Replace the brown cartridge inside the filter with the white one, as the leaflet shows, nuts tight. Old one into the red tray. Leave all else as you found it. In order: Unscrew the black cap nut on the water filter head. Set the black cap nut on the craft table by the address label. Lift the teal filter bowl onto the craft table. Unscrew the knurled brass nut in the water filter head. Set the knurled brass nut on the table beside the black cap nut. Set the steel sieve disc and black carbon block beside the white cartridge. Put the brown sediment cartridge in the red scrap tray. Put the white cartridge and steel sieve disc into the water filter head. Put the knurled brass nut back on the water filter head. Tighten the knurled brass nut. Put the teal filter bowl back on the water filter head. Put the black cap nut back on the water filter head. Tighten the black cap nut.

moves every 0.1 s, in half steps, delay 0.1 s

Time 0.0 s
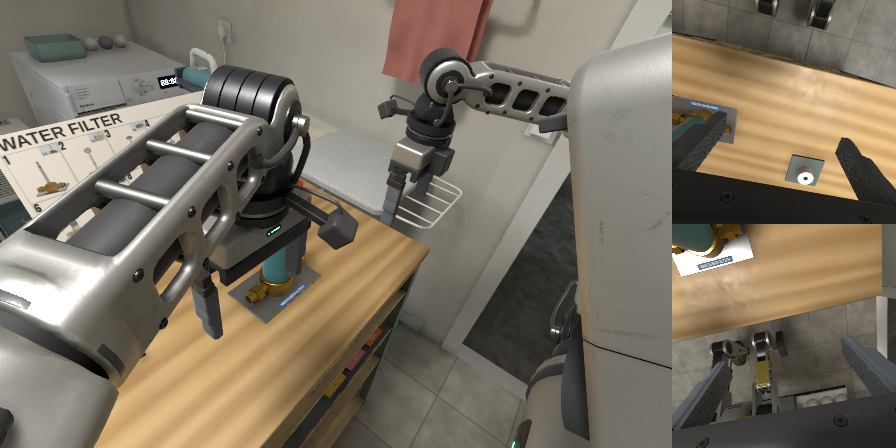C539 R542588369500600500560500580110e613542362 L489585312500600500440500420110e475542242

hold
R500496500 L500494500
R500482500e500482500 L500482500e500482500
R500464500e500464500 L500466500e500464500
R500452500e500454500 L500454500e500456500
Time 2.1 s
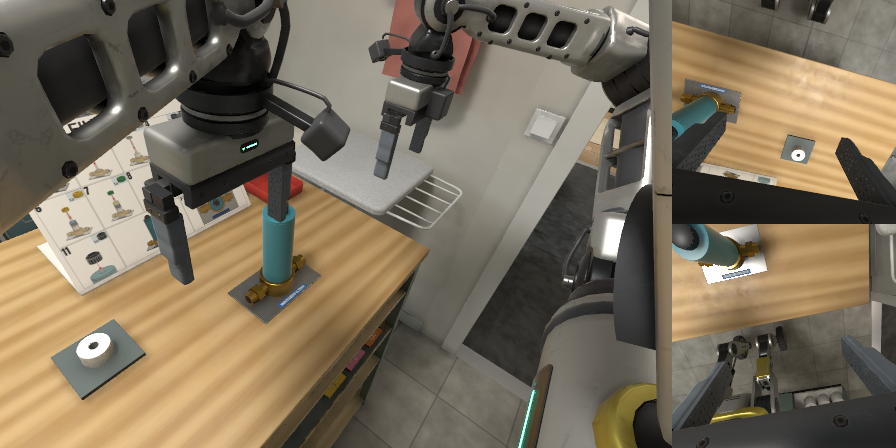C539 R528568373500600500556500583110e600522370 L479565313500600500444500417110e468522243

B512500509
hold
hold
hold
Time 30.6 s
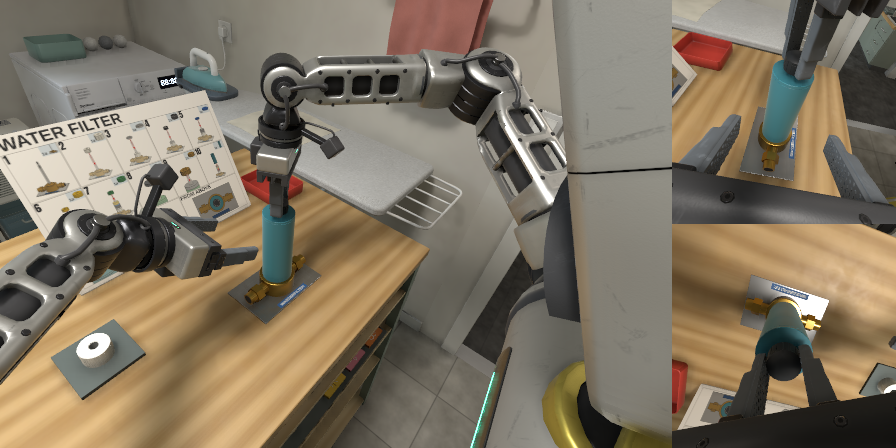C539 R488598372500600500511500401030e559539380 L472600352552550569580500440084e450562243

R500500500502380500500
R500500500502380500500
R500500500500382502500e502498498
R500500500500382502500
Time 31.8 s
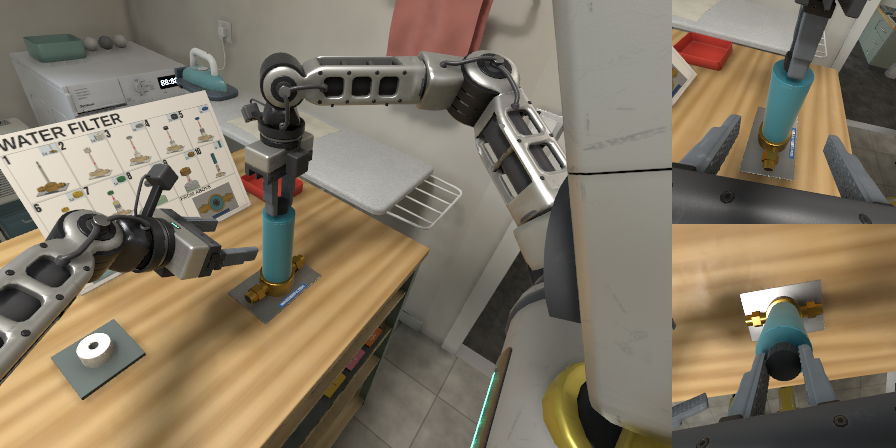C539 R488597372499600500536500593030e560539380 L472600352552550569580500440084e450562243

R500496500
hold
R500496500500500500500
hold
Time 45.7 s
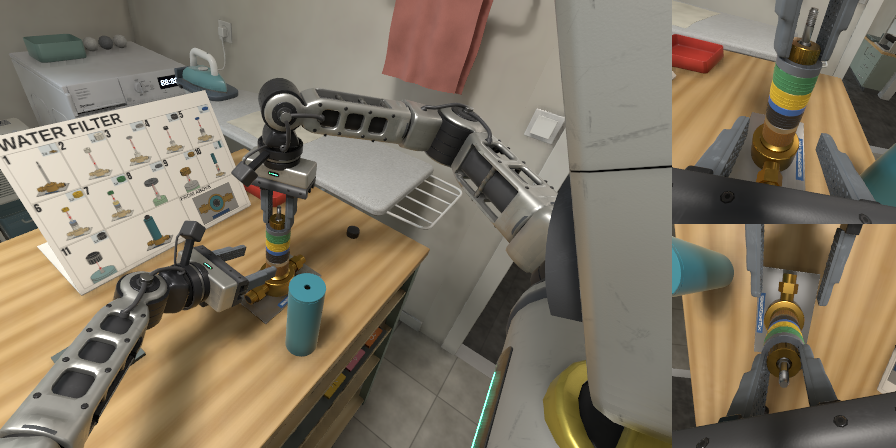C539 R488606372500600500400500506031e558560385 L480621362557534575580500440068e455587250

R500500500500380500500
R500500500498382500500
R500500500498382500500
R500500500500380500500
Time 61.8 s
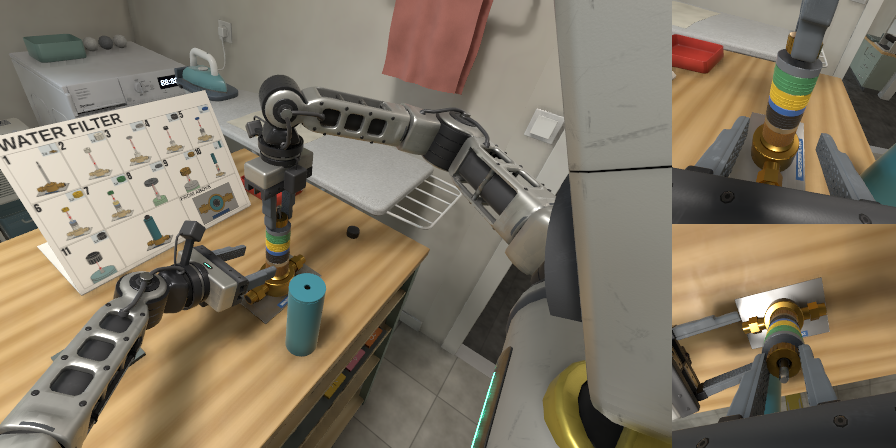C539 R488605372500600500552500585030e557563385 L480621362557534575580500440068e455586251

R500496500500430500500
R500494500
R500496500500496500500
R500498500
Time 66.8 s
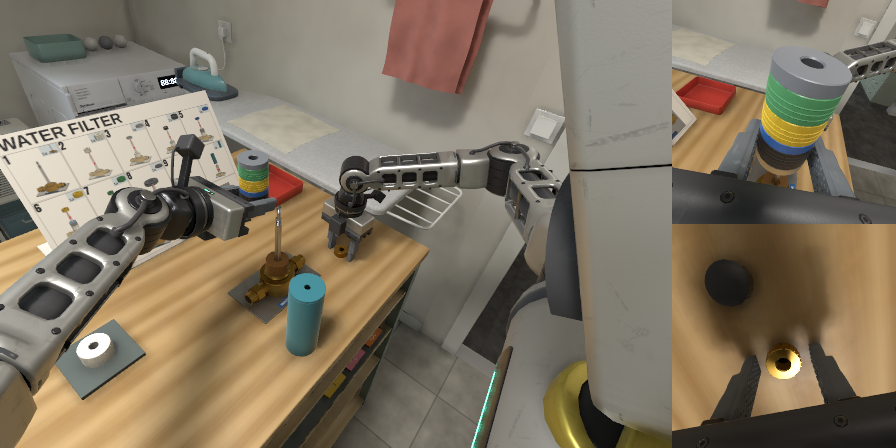C539 R522648400500600500576500435049e591574388 L476591366549534581586500449045e451566248

L426538448500484500500
L426538450500484500500
L426542450500484500500
R500496500 L428542450500484500500
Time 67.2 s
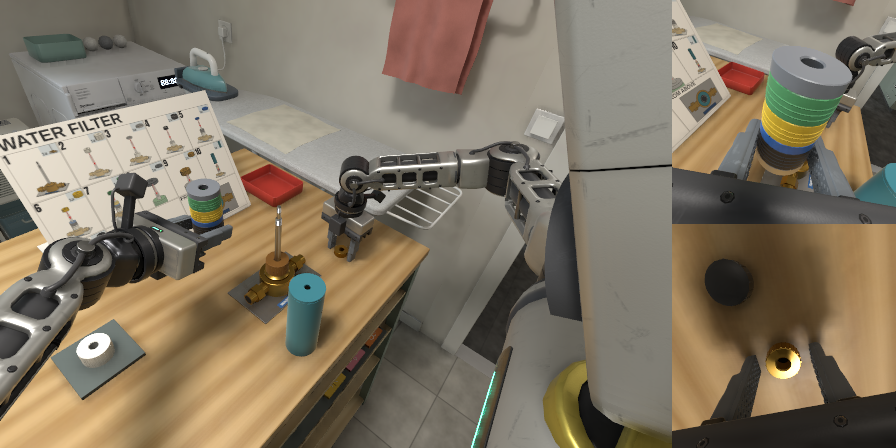C539 R522648400500600500576500435049e591574388 L460600354538534586591500460045e448572235

R500480500 L430544451500484500500
R498460500498502502500 L428544450500484500500
R486446489488502510500 L428548450500484500500
R468440474478504520518 L430548451500486500500
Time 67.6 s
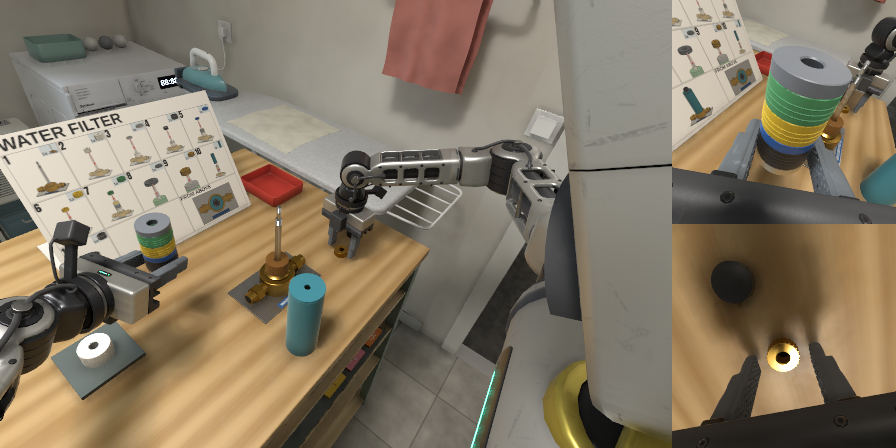C539 R522642400499600498576500435049e592572388 L444610343527534590596500471045e447579224

R445442455461508536500 L430550451500486500500e504524464
R425446442447510547500 L432550451500484500500e503524472
R416446436441510554500 L435550456500484500500
R418444436443510557500 L442544461500486500500
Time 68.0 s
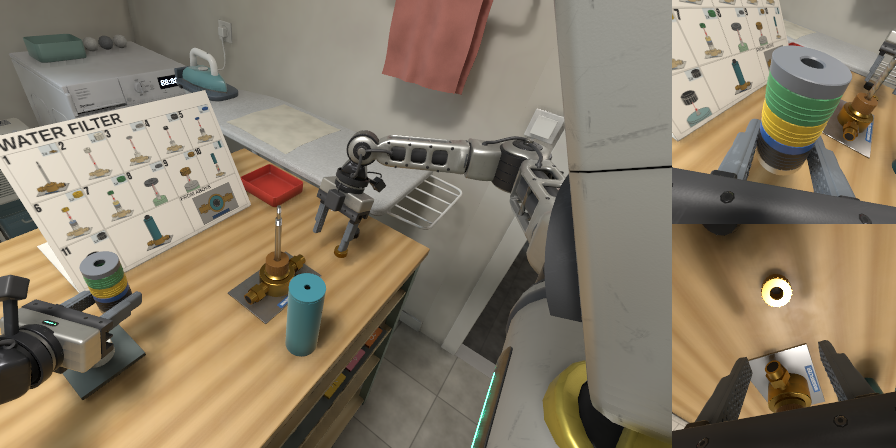C539 R509630389471590469572500431067e595573388 L429621333517534593598500482045e448585217

R434452449455508549500 L457534470500490500500
R453466467467508535500e502510498 L473520481
R475482483482504519500e500502500 L487508492500498502500
L496502497
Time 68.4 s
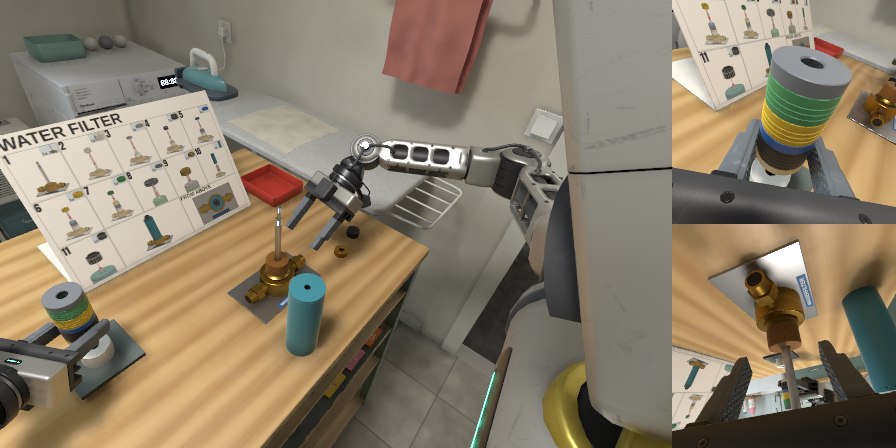C539 R496621380444564448568500427067e595575388 L421627327512534593599500488045e449588216

hold
hold
hold
R500500500
L502506502
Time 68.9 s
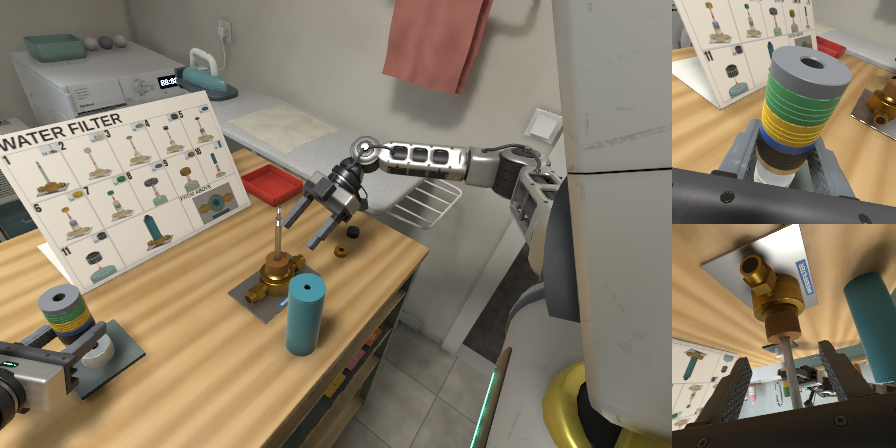C539 R496620380443563447568500427067e595575388 L421627327511534593599500488045e449588215

L504516509500500498500
L504530511
L504542509
L501542504
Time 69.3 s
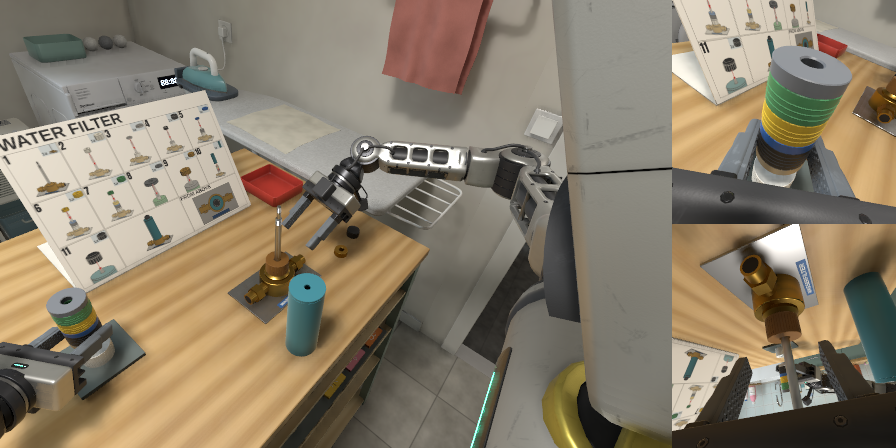C539 R496620380443563447568500427067e595575388 L422633329512534593599500488045e450592218

L502526502
L500514500
hold
L500502500500500500511
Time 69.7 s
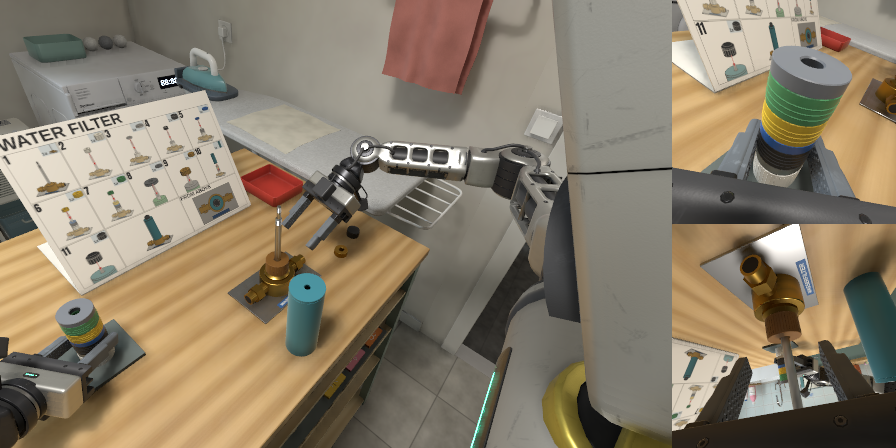C539 R496620380443563447568500427067e595575388 L422637329512534593599500488045e451595220

hold
hold
hold
R493508493
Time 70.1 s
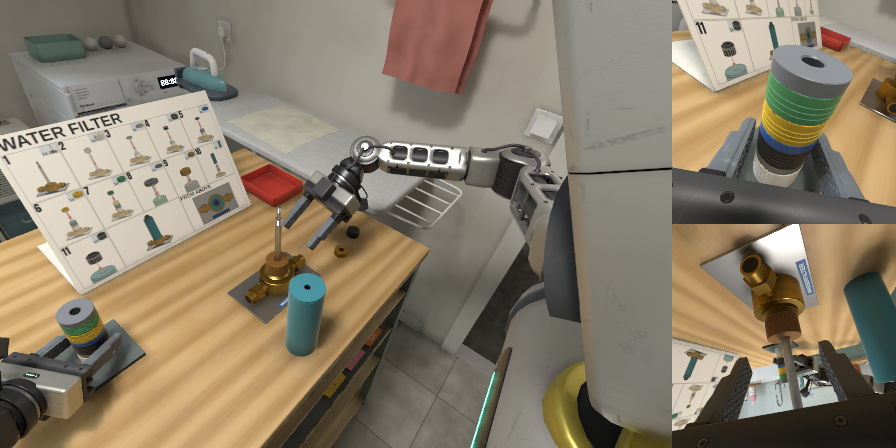C539 R496620380443563447568500427067e595575388 L422638329512534593599500488056e451595220

R483520483
R472532473 L500504500
R467536470 L500512500
R467536470 L500518500
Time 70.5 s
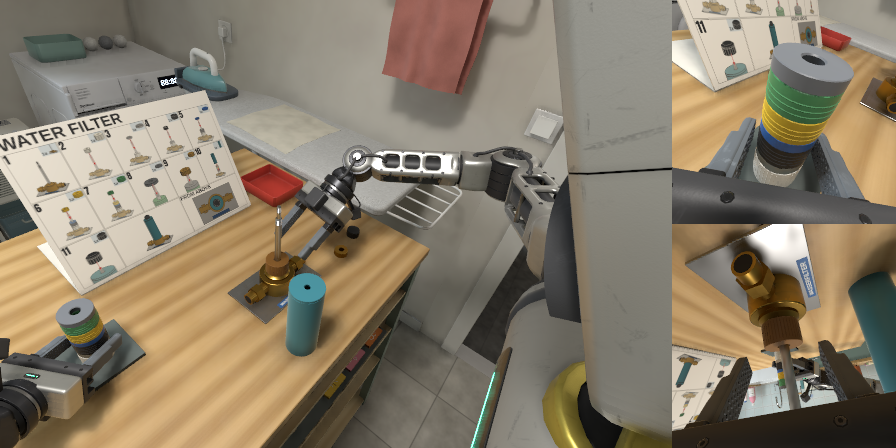C539 R491626374443563447568500427067e591578388 L422639329512534593599500488056e452596220

R472530475 L500518500
R481520482 L500514500
R489512492 L500508500
R496506497
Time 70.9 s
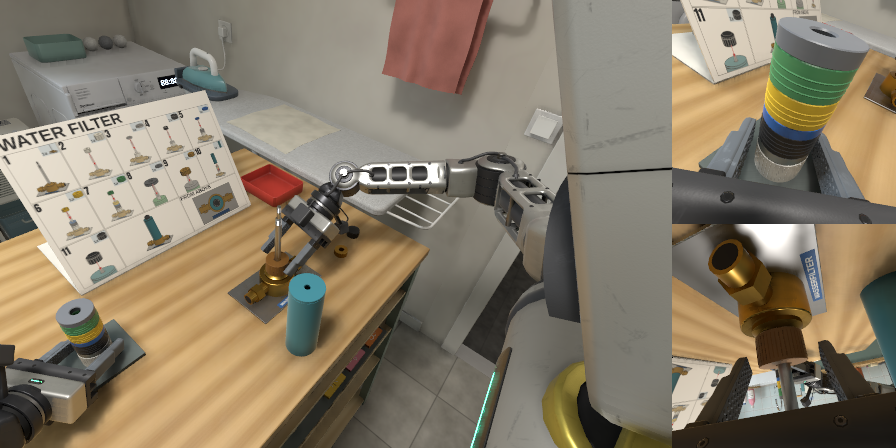C539 R486631371443563447568500427067e587580388 L422642329511534593599500488056e452598221

hold
hold
R500500500500500500460 L500500500500500500460
R500500500500500500460 L500500500500500500460
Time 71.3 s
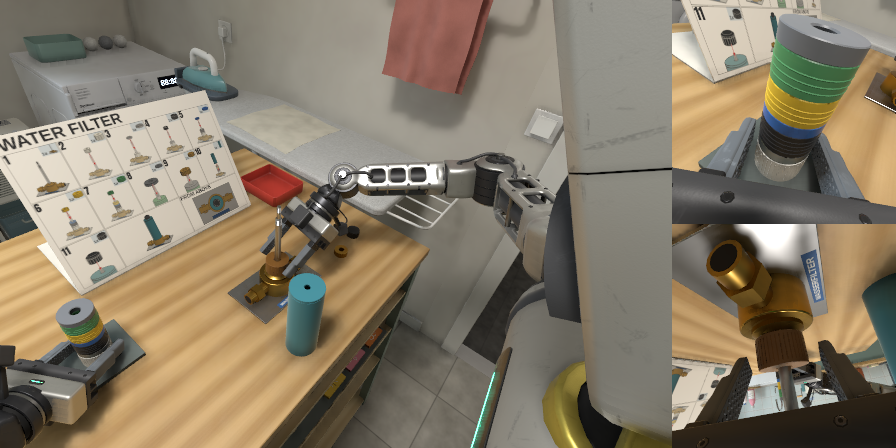C539 R486631370443563447568500427049e587581388 L422642329512534593599500488054e452598221

R500500500500500500460 L500500500500500500460
R500500500500500500490 L500500500500500500490
R500500500500500500490 L500500500500500500490
R500500500500500500490 L500500500500500500490
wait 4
R500476500
R500452500 L500498500
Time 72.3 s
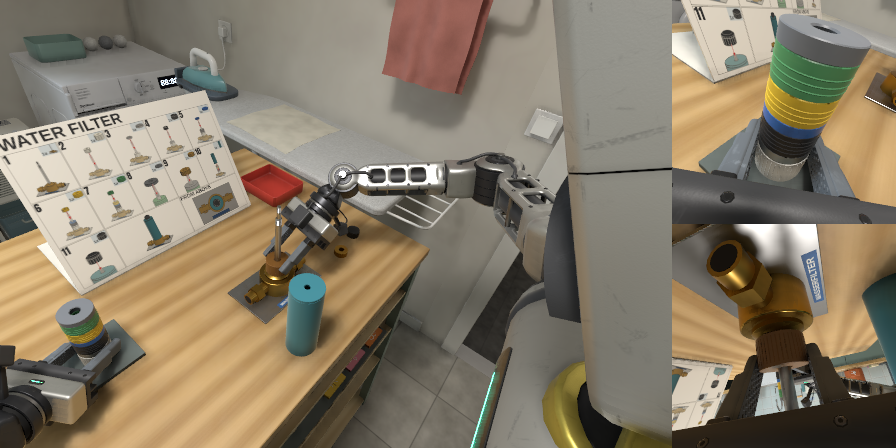C539 R486630370443563447568500427044e587580388 L422642329512534593599500488045e452598221

R500430500 L500488500
R500418500 L502472502
R500412500 L507446505
R500412500 L518430511500504500500
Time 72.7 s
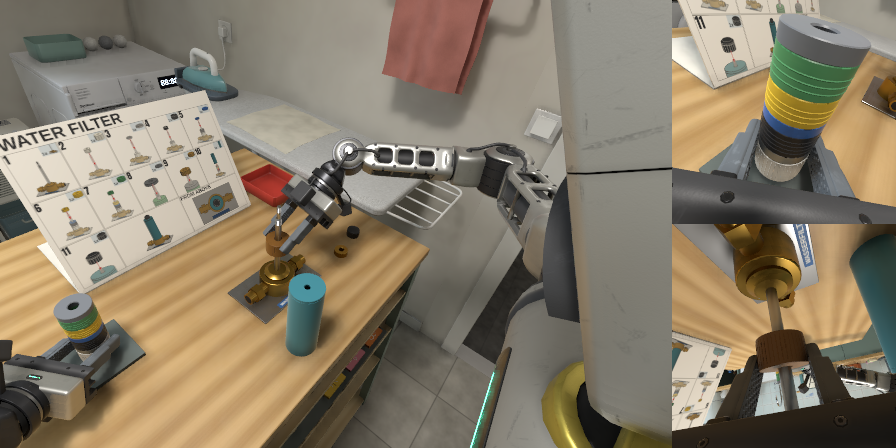C539 R486613370443563447568500427044e589575389 L422636330511534593599500488045e451594219

R500412500e502468502 L536426525500508500500
R500414500 L552434536500512500500
R498414502 L563440544500516500500
R497418506498502500500 L567442547500516500500
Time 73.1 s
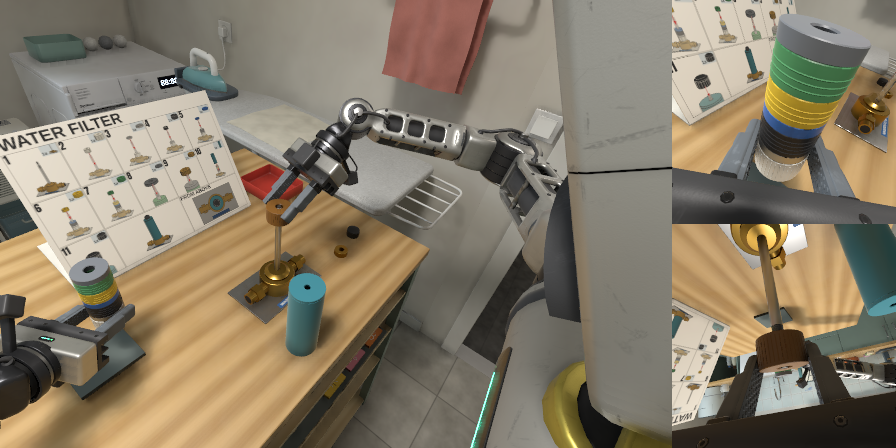C539 R486594370443563447568500427044e588569389 L433622337519534592598500480045e448585221

R495442526498514500500 L569444547500516500500e492456533
R491474551500528500500 L571444545500516500500
R484510587500544500500 L571444547500516500500
R480534610500558502500 L569444547500514500500
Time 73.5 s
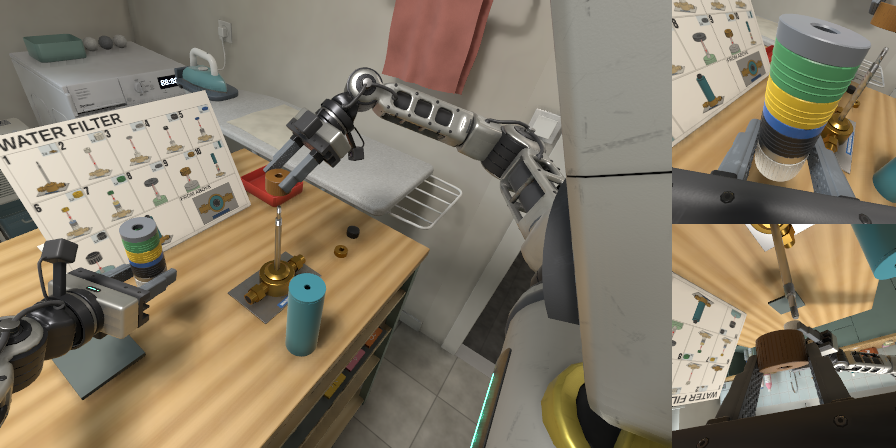C539 R484587378436563456557500418044e588567389 L446611345529534589595500470045e447578227

R480550620500562500500 L571446547502514500500
R482554623502564500500e506504501 L571448547502516500500
R482558621502564500500e498502502 L569448547500516500500
R484560619502562500500e485502503 L569448547500516500500
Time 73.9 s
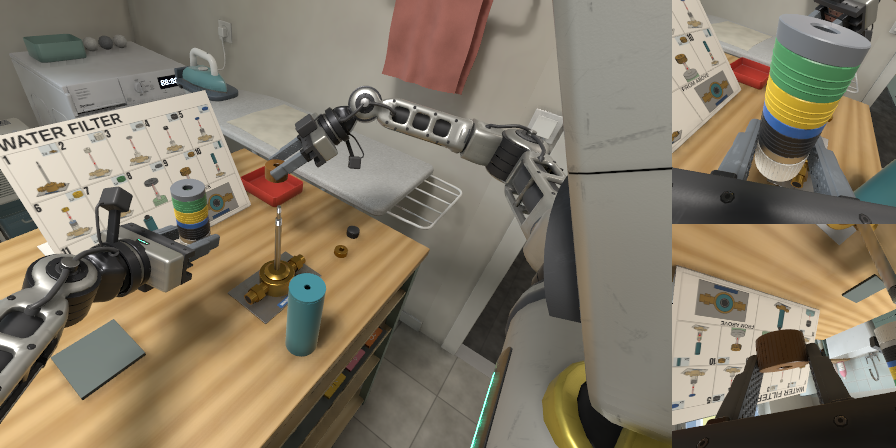C539 R480599407423563493508499400044e591568389 L463598357540534585591500458045e449569239

R487564618502560500500 L573452548500516500500
R487564616502560500500 L573452548502516498500
R489566614500560500500 L575456548502516498500
R490568612500558500500 L573464548500514500500
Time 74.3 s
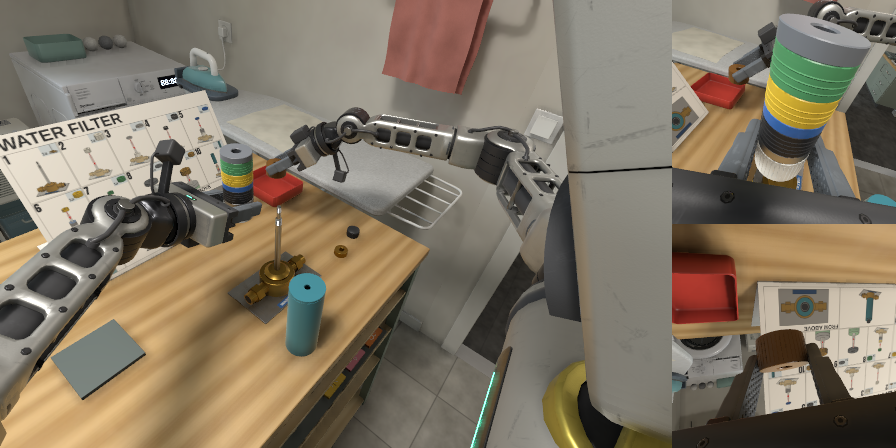C539 R477612432427563527465499406044e583570389 L479588368550534580585500447045e453565252

R490572610502558500500 L562478542500512500500
R493570604502556500500 L547492531500510500500
R495558582502544500500 L527510517500506500500
R496542556502532498500 L513518508502504500500
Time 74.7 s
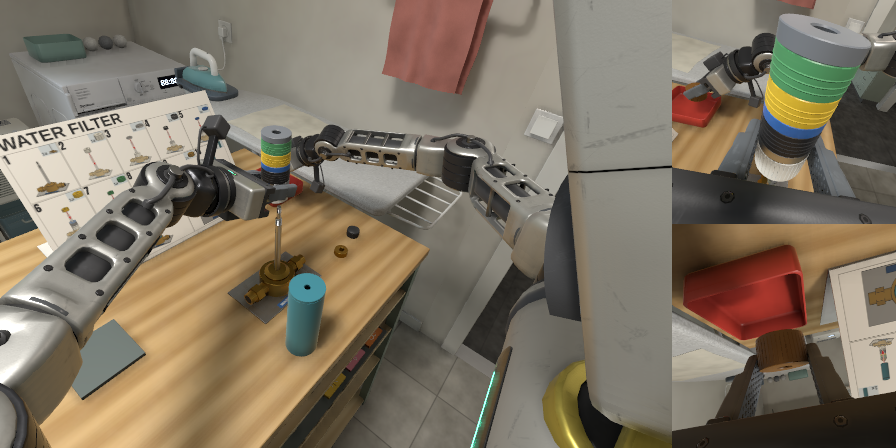C539 R475626454442563552432499426044e566575387 L489586375556534575580500441045e458564261

R499522528500518498500 L504514501
R499508508 L500504498500500500500
hold
L500498500
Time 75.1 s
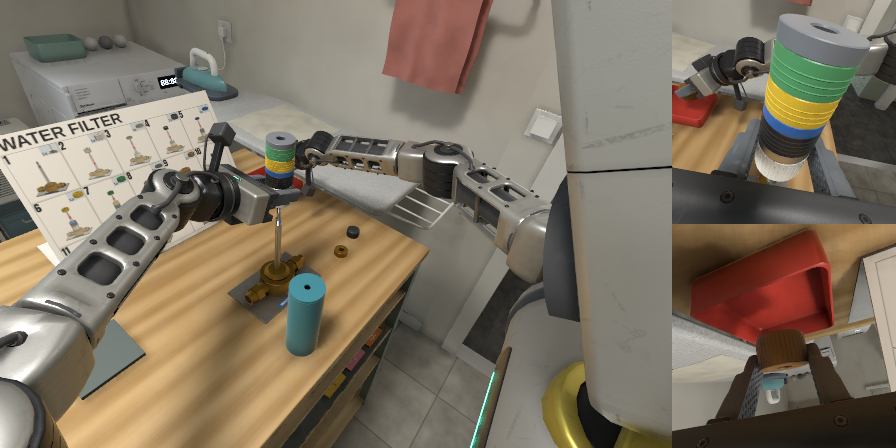C539 R475629458447563557427500432044e561577386 L490588375556534575580500440045e458566262

R500504498 L498500500
R503520496 L498506498
R505538493 L498514498
R505552495 L498522498
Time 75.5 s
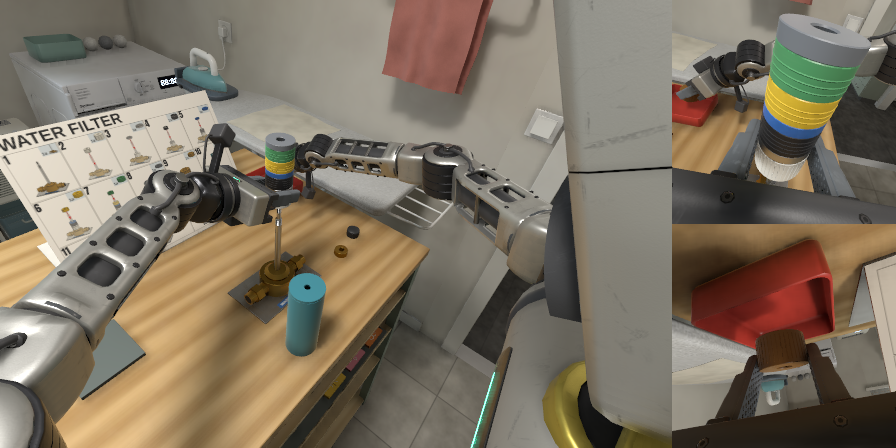C539 R476633457447563557427500432044e561579386 L490590375556534575580500440045e458567262

R501556496 L498526500
R500544498502500500500 L498528500
R500526500 L500530500
R502510500 L500528498
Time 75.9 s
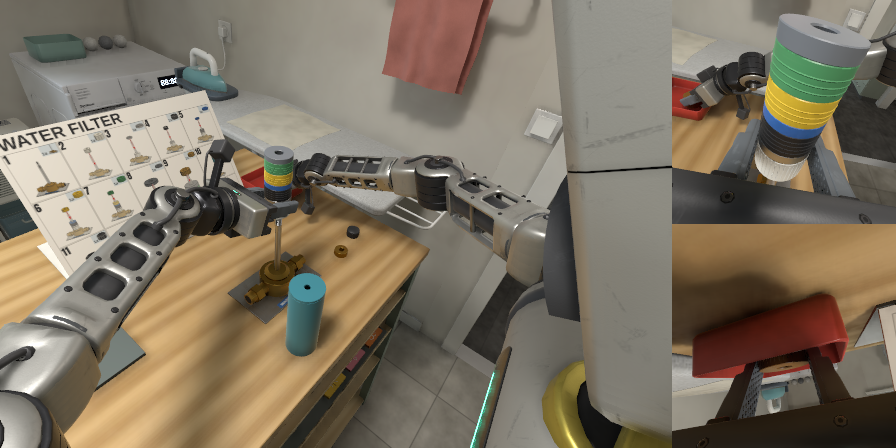C539 R476642457447563557427500432044e559584384 L489596375557534575580500440045e458571262

R500504500500500500510 L500532498
L500534500
R498502500 L498546500e504522501
L498544500e504522501
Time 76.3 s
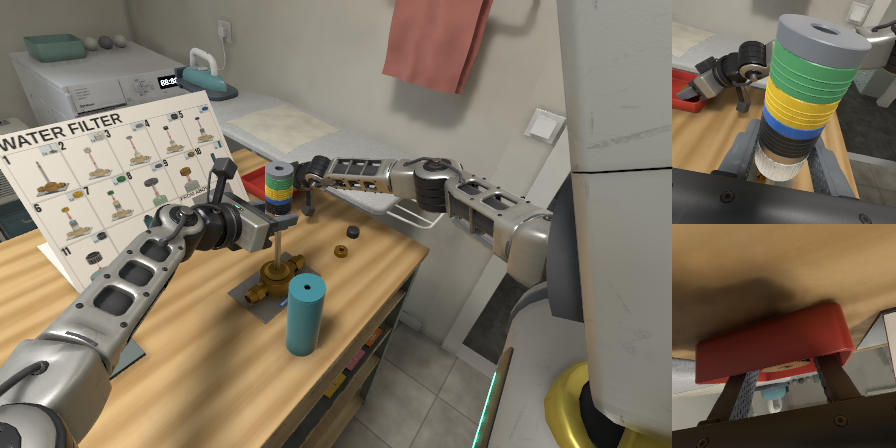C539 R476643457447563557427500432054e559584384 L490604375556534575580500440045e459575262

L498546500
L498548500
L498546498
L498546498
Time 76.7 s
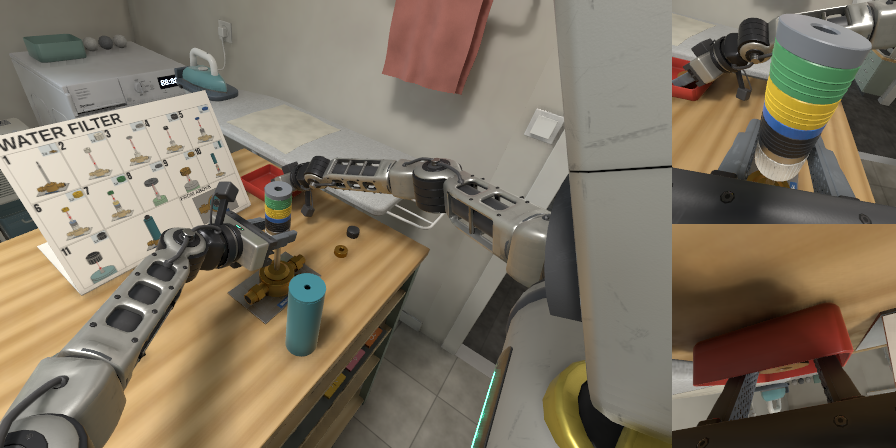C539 R476643457447563557427500432054e559584384 L490614375556534575580500440045e460582262

R502496498 L498548498
R510486488 L498548500
R523474476e551470520 L498546500
R535462464498500500500e569464523 L500542498
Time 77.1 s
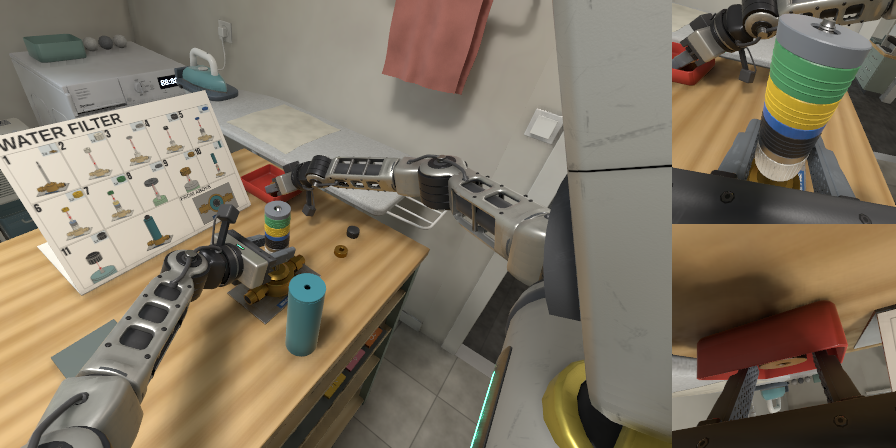C539 R478640454447563557427501432054e564581386 L490624375557534575580500440045e463589263

R541456453496494499504e582462519 L500536498
R545464441492476490500 L500528500
R549478434485456481500 L500518500
R545490433484444477500 L500510500
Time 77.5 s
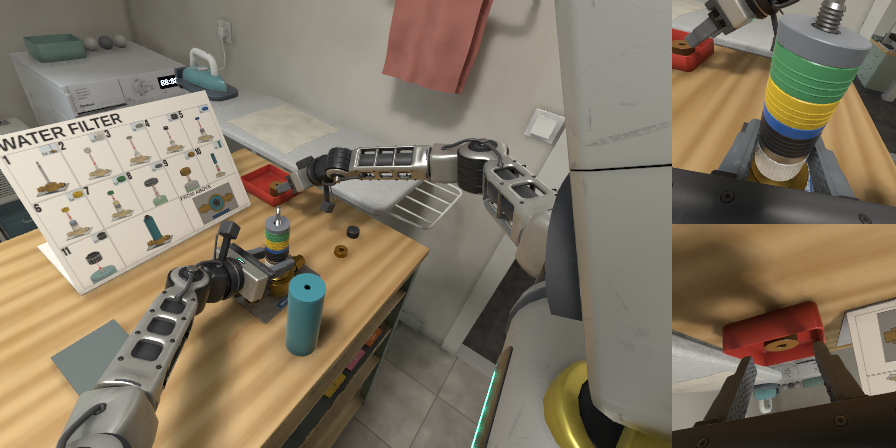C539 R488633442444570544439501421058e581572389 L490631375556534575580500440045e465593264

R540498436486442475500
R535500439487442473500
R543500433488434467500
R555500421491420462500
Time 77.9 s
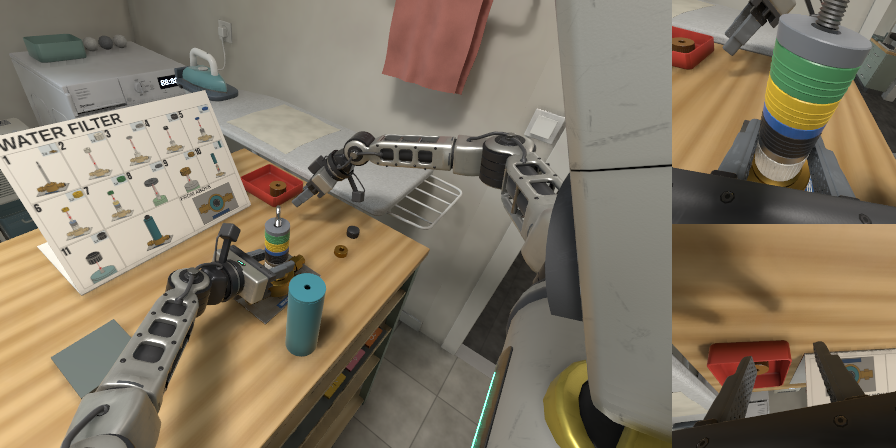C539 R497633429447584513479501402058e588570389 L490631375556534575580500440045e465593264

R566500414498412457500
R568498415504408454500
R570498419512408455500
R570498425520408459500
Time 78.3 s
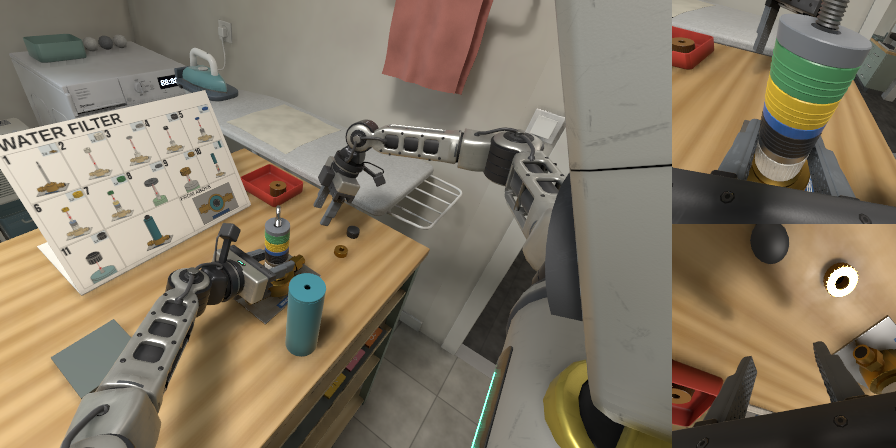C539 R511632411478597491544502410058e590568389 L490631375556534575580500440045e465593264

R562496438521420465500
R547496454519438475500e511486498
R530498471513460484500
hold
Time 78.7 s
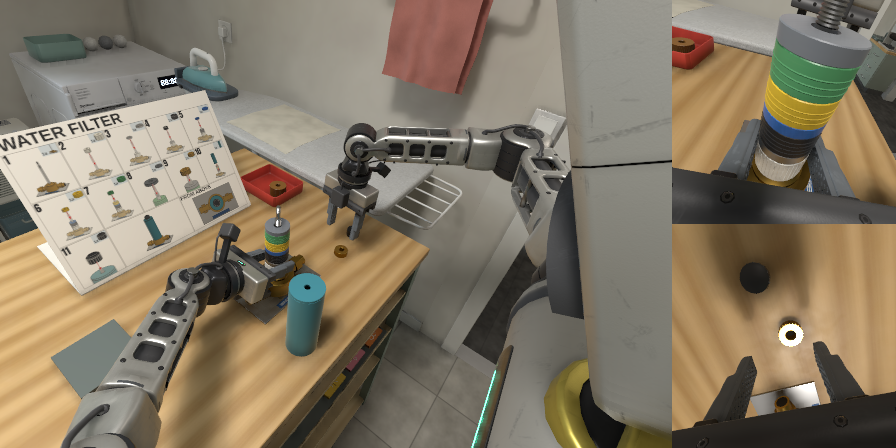C539 R522631401499600500580501439058e593566388 L490631375556534575580500440045e466593264

hold
hold
R500504498 L500498500500500500519
R500520498 L500500500
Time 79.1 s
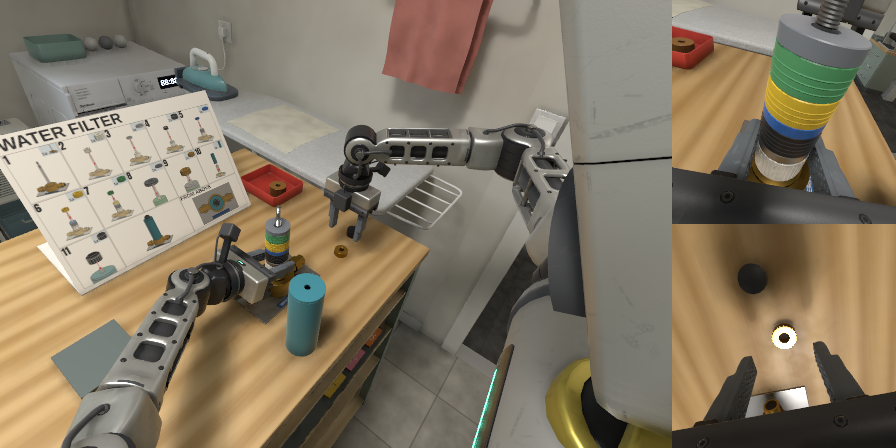C539 R522632400500600500580500440058e593566388 L490631375556534575580500440048e466593264

R500540498
R500556500
R500560500
R500550500
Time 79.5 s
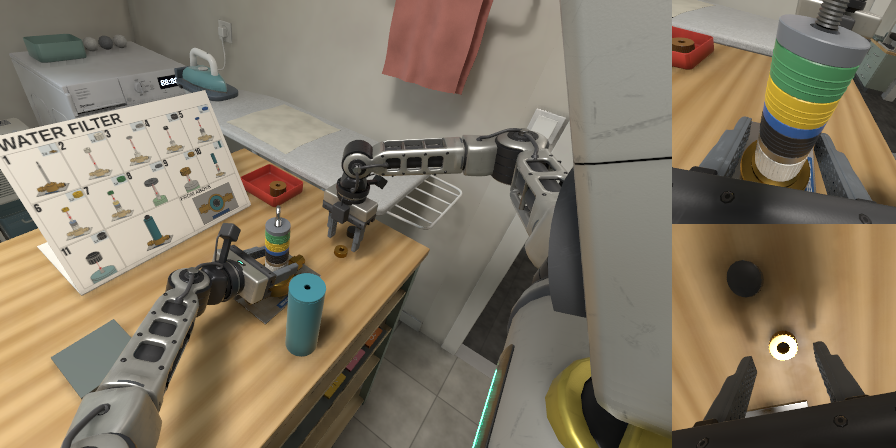C539 R522643400500600500580500440058e591569389 L490631375556534575580500440064e466593264

R500534500
R500520500
R500508500500498500460 L496498497
R500502500500498500460 L487492483
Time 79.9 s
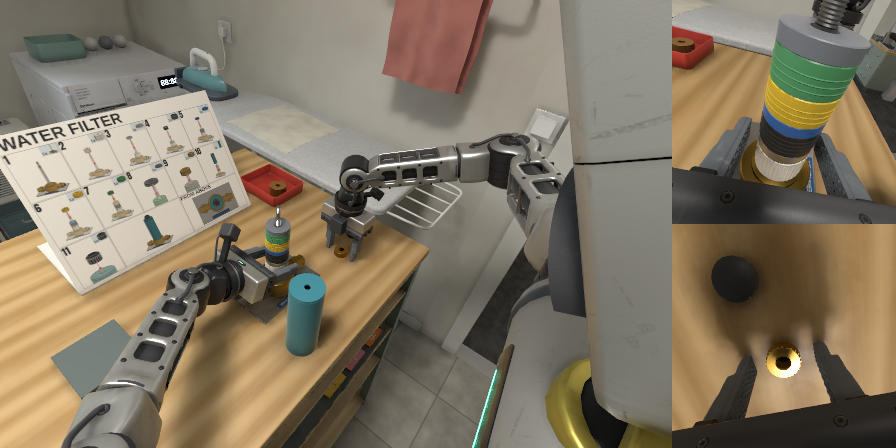C539 R522648400500600500581500441039e590570389 L490631375556534575580500440064e465593264

R500500500500500500460 L474484467
L463478448
L457472437500502500520
L459466423498504502500
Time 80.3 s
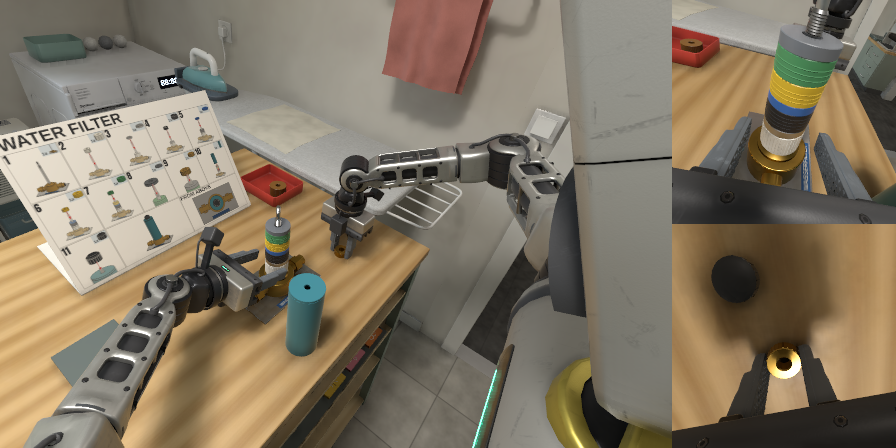C539 R522648400500600500581500441030e590570389 L482627364556534575580500440070e458590253

L469462411493508505500
L492458401491512506500e456436419
Re498496498 L515454397488516508500e464428420
L542452402488518510500
